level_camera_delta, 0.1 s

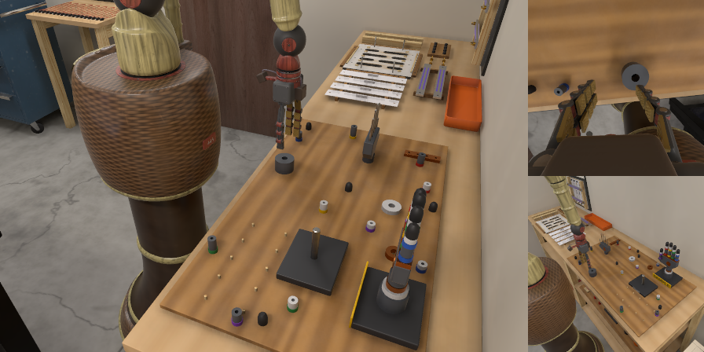R 63 595 1022, 0 100 0, -46 0 -89, 72. Base. Camera 693, 0 58 81, 100 0 0

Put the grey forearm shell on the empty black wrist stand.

R499509483500500500500 B500500500
